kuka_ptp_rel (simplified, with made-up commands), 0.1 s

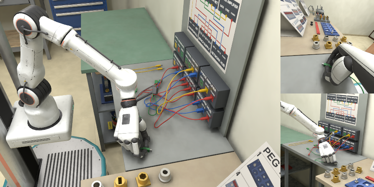R joints 23 11 117 -71 56 124, 524 -353 -3, 35 -17 -92, -46 -89 -1, 0, tips 25 54 154, 26 79 156, 9 61 93, -14 58 83, -30 59 75. Torso joints 320. Base. Camera 428 -953 775, 11 78 -62, 99 -16 -3

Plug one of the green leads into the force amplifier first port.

; hold
